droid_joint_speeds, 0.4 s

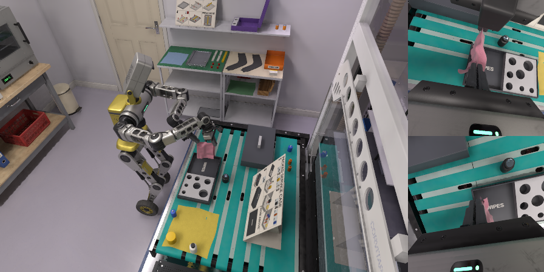R joints 102 24 -88 65 -95 87 43, 613 -155 179, 31 -1 -95, -3 -100 0, 3. L joints 96 -13 -83 75 -128 93 83, 500 -152 178, 67 -1 -74, -3 -100 -1, 2. Torso joints 412. Base. Camera 826 -1231 1370, -18 68 -71, 98 21 -4

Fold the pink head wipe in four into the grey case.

[0.00, 0.00, 0.00, -0.01, 0.00, 0.00, -0.01, 0.95, 0.00, -0.01, 0.00, -0.01, 0.00, 0.00, 0.00, 0.98, 0.000, 0.000, 0.000, 0.000]
